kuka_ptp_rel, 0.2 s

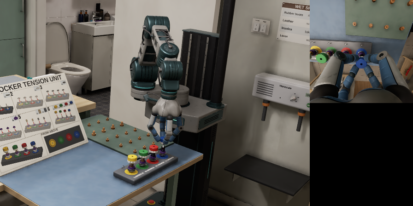R joints 31 -81 28 92 0 60 -88, 476 235 100, 0 0 -100, -74 68 0, 27, tips 0 -23 157, 23 0 157, 0 23 157, -23 0 158. Torso joints 586. Base. Camera 1753 1059 722, -78 -54 -31, -59 80 9

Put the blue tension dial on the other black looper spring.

PTP_REL {A1 0.04, A2 -0.02, A3 0.24, A4 0.15, A5 0.00, A6 -0.38, A7 -0.01}
GRIP(12.3)
